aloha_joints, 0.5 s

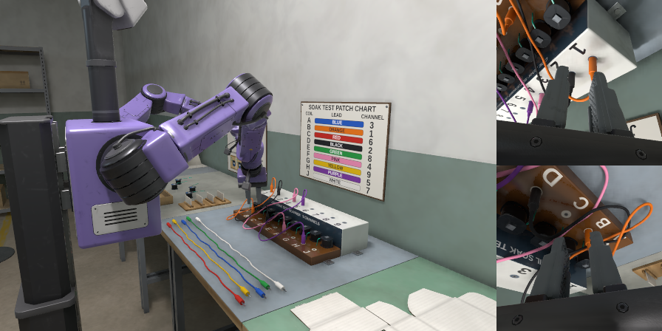R joints 120 -5 51 84 -48 -39 21, 520 134 108, 25 35 -90, -87 49 -5, 24. L joints 131 42 32 85 -25 -55 -30, 619 270 163, 28 -33 -90, 83 55 5, 24. Torso joints 713. Base. Camera -32 -890 462, 45 87 -20, 89 -46 -1
[2.286, 0.741, 0.562, 1.489, -0.443, -0.960, -0.530, 0.26, 2.097, -0.088, 0.884, 1.467, -0.839, -0.682, 0.374, 0.26, 0.713, 0.000, 0.000, 0.000]

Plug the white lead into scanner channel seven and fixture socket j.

[2.481, 0.568, 0.385, 1.740, -0.609, -1.099, -0.315, 0.26, 2.232, 0.033, 0.862, 1.653, -0.666, -1.127, 0.309, 0.26, 0.713, 0.000, 0.000, 0.000]
